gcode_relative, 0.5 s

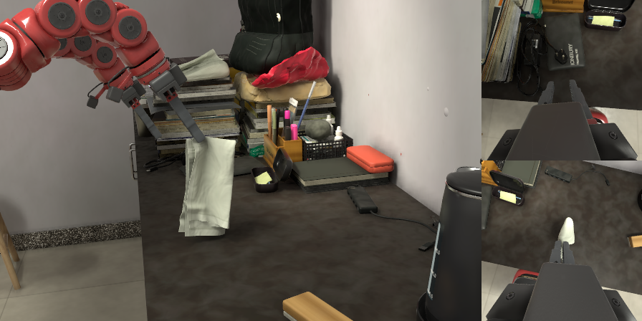R 523 -191 210, 49 7 -87, 13 -99 -1, 3. L 456 224 126, 49 7 -87, 15 -99 0, 31. Camera 415 -1273 474, 16 95 -28, 98 -18 -5

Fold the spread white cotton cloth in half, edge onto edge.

T1 G91 G1 X-14.5 Y99.3 Z-55.4 A0.0 B0.0 C0.0 S5.9
